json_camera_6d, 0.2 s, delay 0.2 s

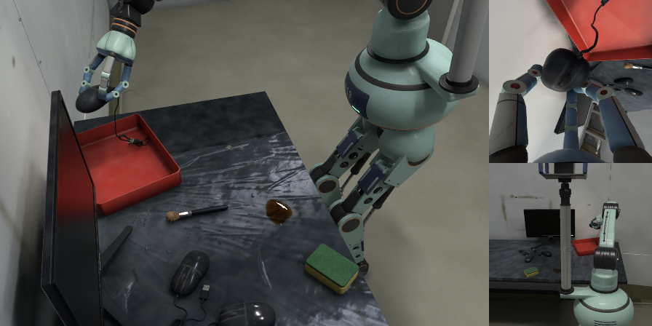R -340 -166 1033, -31 95 -1, 90 28 -34, 36, tips 0 -56 152, 7 10 147, -7 7 146. Camera 1544, -2 -74 -67
{"arm": {"position": [-0.340, -0.166, 1.033], "rotation": [0.317, 0.116, 0.941, 0.898, 0.284, -0.337], "gripper": 0.036, "thumb": [0.000, -0.056, 0.152], "index": [0.007, 0.010, 0.147], "middle": [-0.007, 0.007, 0.146]}}

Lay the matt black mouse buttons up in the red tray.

{"arm": {"position": [-0.326, -0.080, 1.075], "rotation": [0.324, 0.089, 0.942, 0.897, 0.286, -0.336], "gripper": 0.021, "thumb": [0.000, -0.035, 0.152], "index": [0.001, -0.002, 0.141], "middle": [-0.001, -0.006, 0.140]}}
